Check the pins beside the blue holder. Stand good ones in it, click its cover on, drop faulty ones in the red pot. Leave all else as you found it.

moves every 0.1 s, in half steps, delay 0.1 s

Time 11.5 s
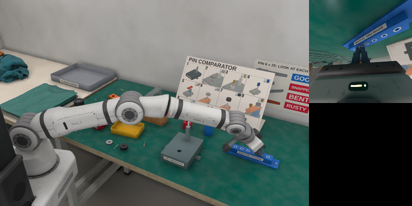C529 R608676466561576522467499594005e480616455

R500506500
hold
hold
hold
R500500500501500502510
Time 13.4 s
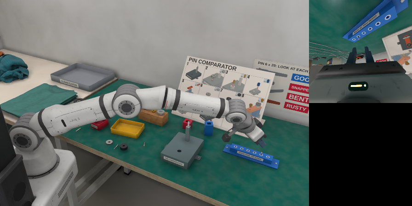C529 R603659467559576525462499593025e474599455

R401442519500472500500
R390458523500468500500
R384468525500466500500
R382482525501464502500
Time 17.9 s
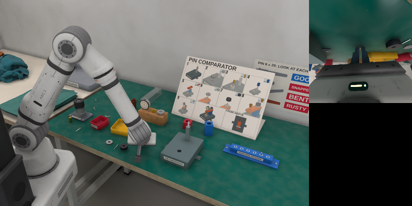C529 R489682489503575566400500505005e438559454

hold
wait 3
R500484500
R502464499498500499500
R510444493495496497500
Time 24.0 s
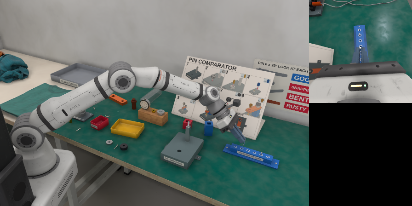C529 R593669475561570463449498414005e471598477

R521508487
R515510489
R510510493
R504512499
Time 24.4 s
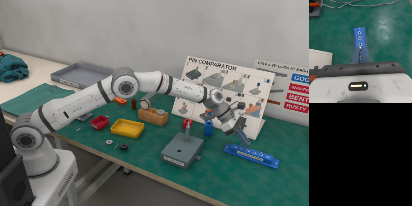C529 R597671473561570463449498414005e474602477

R502512499
R500510500
R500508500
R500510500
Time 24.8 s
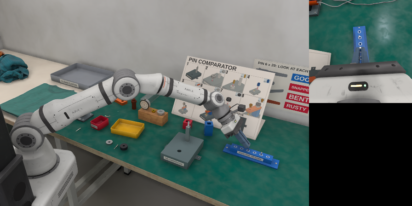C529 R597673473561570463449499414005e474604477

R500512500
R500512500
R500510500
R500508500
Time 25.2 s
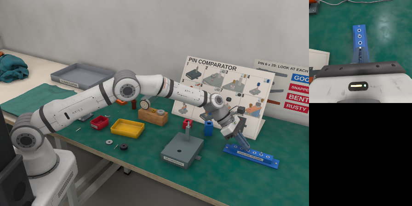C529 R597676473561570463449498414005e475605477

hold
R500502500
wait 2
R500500500500500500510
R500500500500500500508
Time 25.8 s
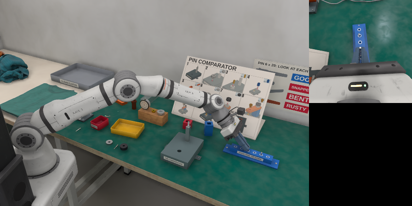C529 R597676473561570463449499414005e475605477

hold
hold
hold
hold
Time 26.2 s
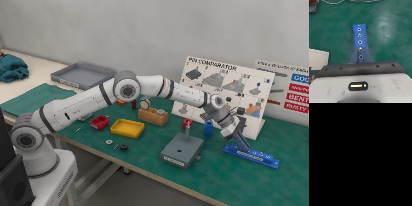C529 R597676473561570463449498414013e475605477

R500498500500500500512
R500484500
R498466501
R493444504
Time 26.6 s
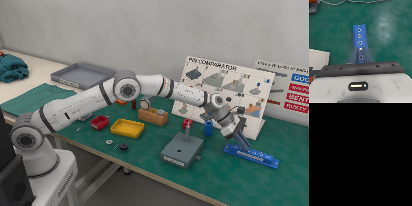C529 R597673473561570463449499414025e474603477

R482430510500502500500
R460424520499504498500
R440426531499506498500
R423436542500508500500
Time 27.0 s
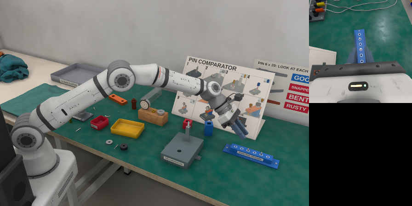C529 R589658477561569461447499415025e467591478

R412450548500510500500
R405462552500512500500
R403468552500512500500
R401476553498512501500
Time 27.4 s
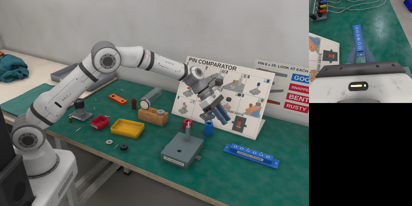C529 R570649487558569457441499419025e454576483

R401482553498512501500
R400486555500512500500
R400490555500512500500
R400492555500512500500
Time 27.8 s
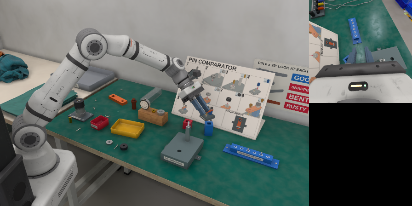C529 R549646499555568452434499424025e442567488

R400494555498512501500
R400496555498512501500
R398498556500512500500
R398500556500514500500
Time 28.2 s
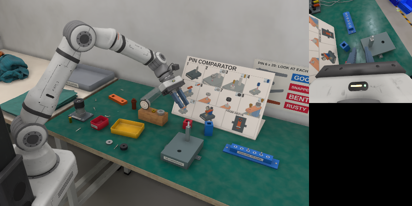C529 R529645510551567447429499430025e431561492

R398500556500514500500
R400502555498512501500
R400502555500512500500
R400502555500512500500
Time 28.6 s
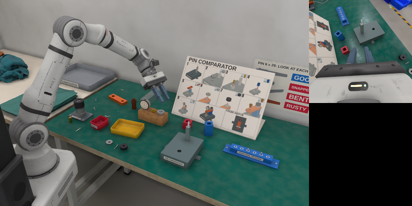C529 R507644521547567442423499436025e422559497

R398504556501512502500
R398504556499512502500
R398504556498512501500
R398508558500512500500
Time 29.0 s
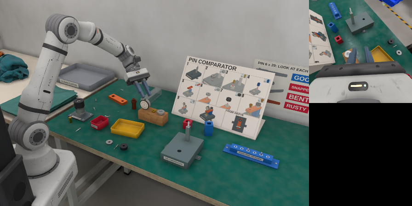C529 R486645532542566438418499443025e415559503

R398508558500512500500
R398510556500514500500
R398512556500514500500
R398516558498512501500
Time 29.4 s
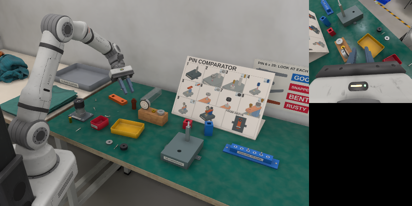C529 R468646542538566435414500449025e410560508

R400518557498512501500
R400522557500512500500
R400526555500512500500
R402532555500512500500
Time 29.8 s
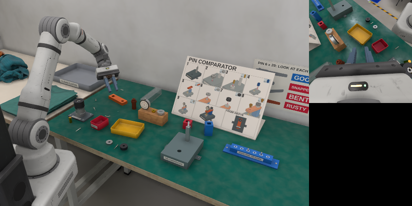C529 R444650555533565431410500457025e402565518

R404540554500512500500
R409550551500510500500
R418558546501510502500
R436564536499508502500
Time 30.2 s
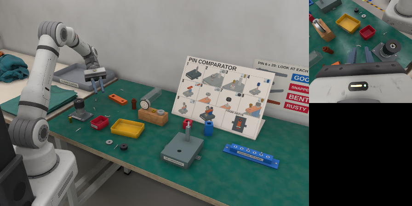C529 R425660565528564429407500464025e396572529

R456564526500506500500
R475554514500504500500
R487538506
R497524503
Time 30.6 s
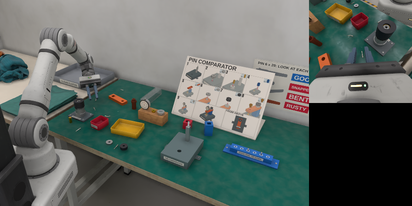C529 R419671569526564427406500467025e394579535

R499512502
R500504500
hold
hold
R500500500
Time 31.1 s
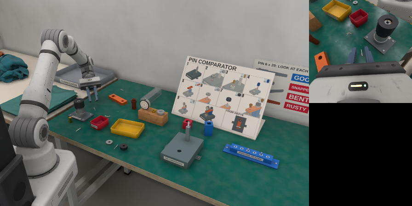C529 R419673569525564428406500467025e394580536

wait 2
R499512498500494500495
R498524499500490500500
R496534499500490500500
R498538501500492500500
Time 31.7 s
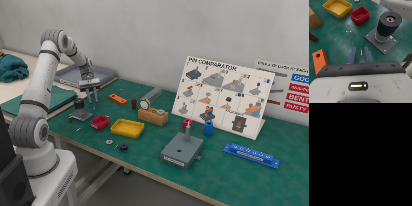C529 R418677569529564429408500462020e393582537

R500534500500494500500
R500524500
R500514500
R500506500
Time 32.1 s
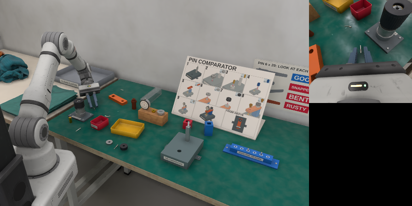C529 R418682569531564430409500459020e393584539

hold
hold
R500502500502500499480
hold
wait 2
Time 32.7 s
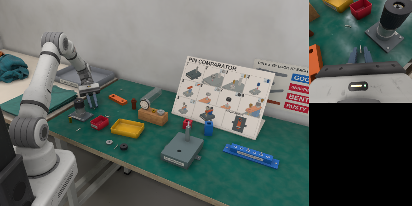C529 R418682569531564430409500459012e393584539

hold
hold
hold
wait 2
R502484499
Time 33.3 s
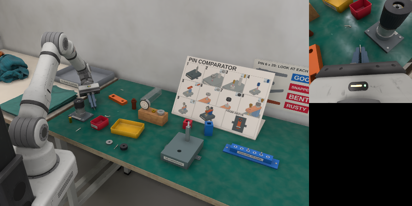C529 R418682569531564430409500459005e393584539

R506466498
R516448491503504497500
R530442483507510494500
R551442470509518489500
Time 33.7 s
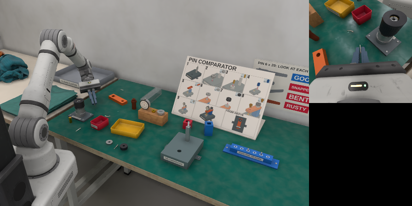C529 R422673567530565431407503462005e394578534

R571448458514522483500
R586458451517526480500
R591466449519526480500
R592474451517528480500
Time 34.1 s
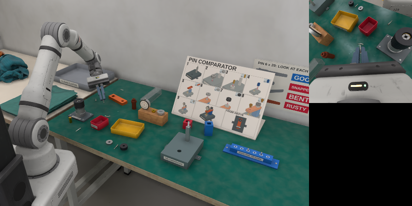C529 R438664558527570433404519481005e402569524

R592478451517528480500
R592480451519528480500
R591482448518526478500
R591486449518526478500
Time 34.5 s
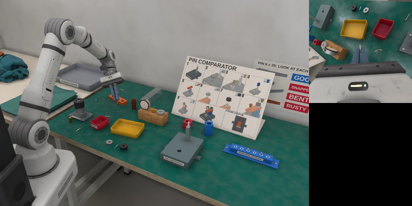C529 R457660548524575438406534504005e410564514

R592488451518528478500
R592490451519528480500
R591490449519528480500
R591490449517526480500
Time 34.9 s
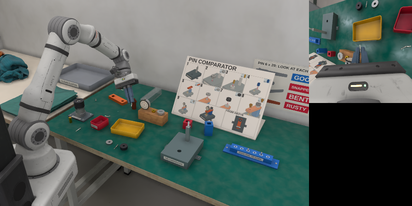C529 R477658537523579444415545528005e418561506

R591492449516526478500
R592494451518528478500
R592494451518528478500
R594494451519526480500
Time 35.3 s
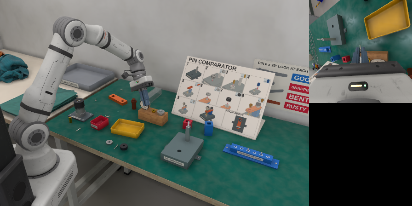C529 R496657527524583449430551550005e425561499

R591494449519526480500
R591494449519528480500
R592494451518528478500
R594496451518528478500
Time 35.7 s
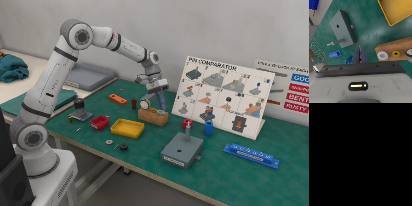C529 R516656517527586456450552570005e432563494

R593496449518526478500
R593496449517526480500
R592496451517528480500
R592498451518528478500
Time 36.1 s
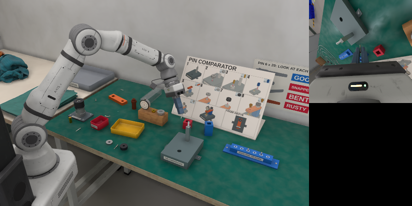C529 R535655506531587461473547584005e441567489

R592498451518526478500
R591498449518526478500
R594502451518528478500
R594502451518528478500
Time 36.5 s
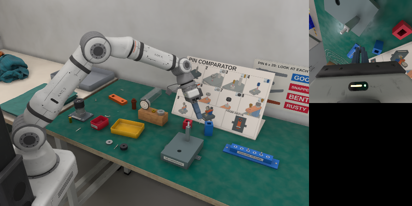C529 R555655496537586466498538593005e451573484

R592504451519528480500
R592506451519526480500
R594508451518526478500
R593510449518528478500
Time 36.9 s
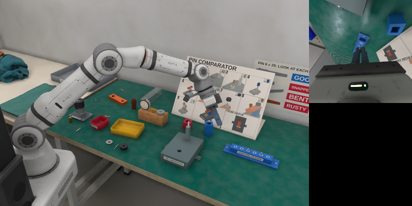C529 R574656485543585469521523595005e462583479

R594514451518528478500
R592522451518528478500
R589528454517526480500
R576536460514522483500
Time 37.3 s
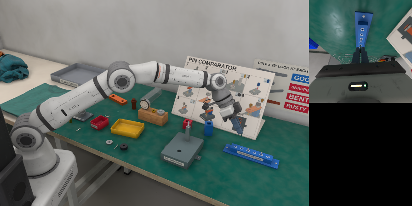C529 R593660475549582471543506590005e473601475

R560542469511516486500
R538540482507510489500
R520532492504506493500
R508520498
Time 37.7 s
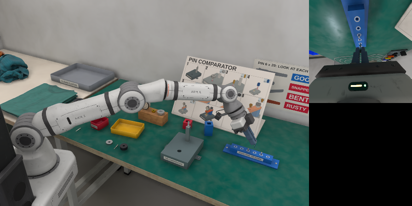C529 R602669470552580471551498586005e479616473

R502510499
hold
R500502500
hold
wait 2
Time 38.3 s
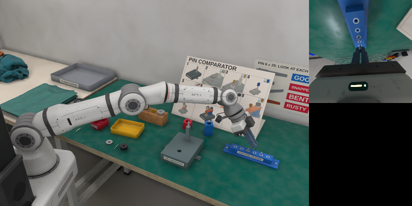C529 R602670470553580471551498586005e480617473

R501504498
R501510498
R501512498
R500510500
R500510500
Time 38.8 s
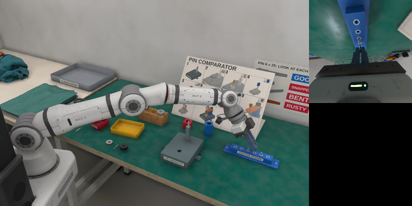C529 R603672470552580471551498586005e480618472

R500512500
R500512500
R500512500
R500512500
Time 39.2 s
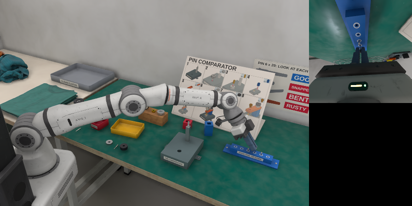C529 R603674470553580471551498586005e480619472

R500512500
R500508500
R500506500
hold
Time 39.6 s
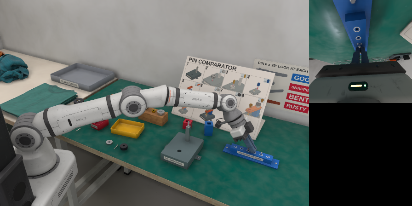C529 R603676470552580471551498586005e480619473

hold
hold
R500500500500500500510
R500500500500500500508
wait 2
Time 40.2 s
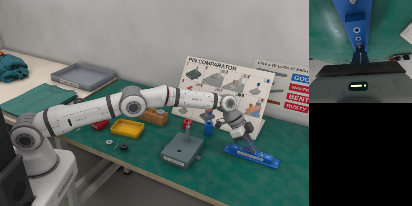C529 R603677470553580471551498586010e480619473

hold
hold
hold
hold
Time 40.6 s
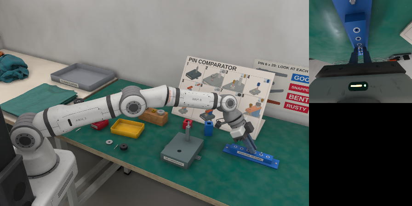C529 R603677470553580471551498586013e480619473

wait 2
R500484500500500500512
R498464501
R493442504502502501500
R483430512505502503500
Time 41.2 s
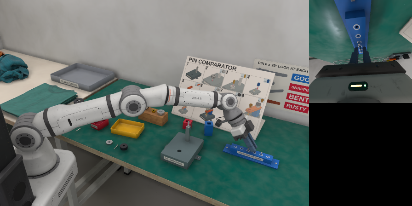C529 R602672470552580471551498586021e480617473

R460428527507504504500
R439428539511506507500
R419438552514510511500
R413452558516512512500
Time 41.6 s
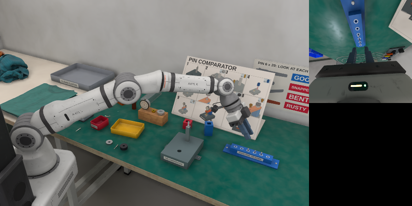C529 R595659475549583474553495584025e474603474

R405462560518512511500
R402470563518512511500
R400478564519512513500
R401482566519512513500
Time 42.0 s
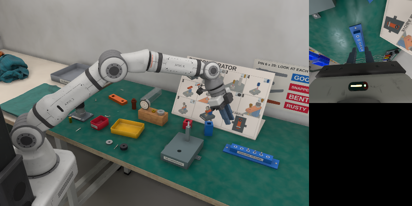C529 R573650489540590481562489578025e459580478

R401486566519512513500
R399488566519512513500
R399492568519512515500
R401494567521512515500
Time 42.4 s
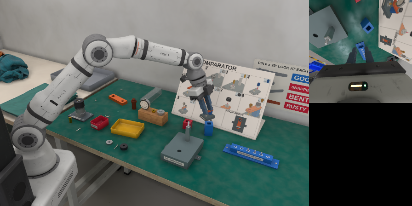C529 R553647502531595490569485570025e447568479

R401496567521512513500
R399498566519512513500
R399498568519510513500
R399500568519510513500
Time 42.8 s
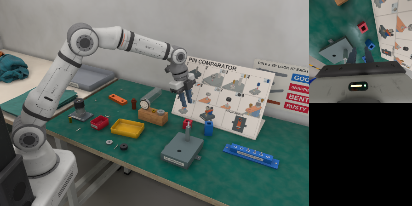C529 R534646514523597500576482563025e438561480

R401500566521512513500
R401500566521512513500
R401500567519512515500
R399502568519512515500
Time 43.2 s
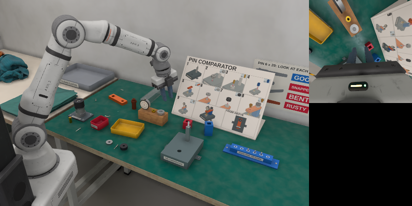C529 R511645529514598513583481553025e424554481

R399502568519512513500
R401502567521512513500
R401502567521512513500
R401504567519512513500
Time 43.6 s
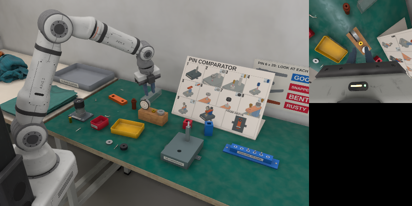C529 R490646543507597525589482542025e414550480

R401506567519512513500
R401508567521512513500
R403508567521510513500
R401508567519510513500
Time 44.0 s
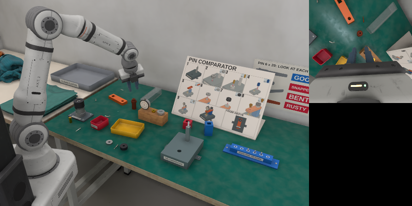C529 R469647557502593537594485532025e406548480

R403512567519512513500
R403516567519512513500
R403520565521510513500
R405522566520510511500
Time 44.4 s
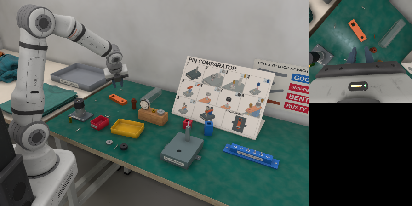C529 R449650570498587549597490523025e401547481

R406528564518512511500
R408534563518510511500
R415542559518510511500
R424550552516508510500
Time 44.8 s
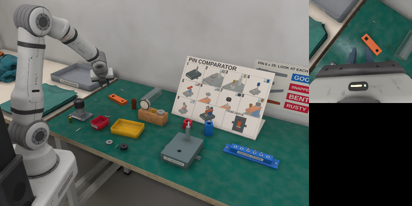C529 R429656583495580560599495514025e398548487

R439556541511506509500
R455560532508506506500
R475554520506504505500
R488542510
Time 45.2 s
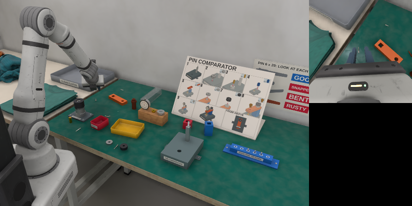C529 R417668591495575566600500509025e399552498

R497524503502500501500
R498512501502500499500
R498506501
hold
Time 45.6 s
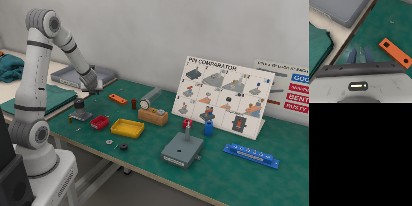C529 R416673592494574567600500508025e400554501

hold
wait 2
R500512500500498500495
R499526502500496500500
R497538503500494500500
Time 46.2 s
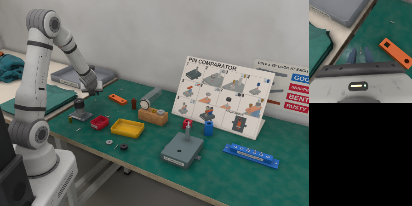C529 R416675592494574567600500509025e401555503

R499538502
R500532500500498500500
R500522500
R499514498
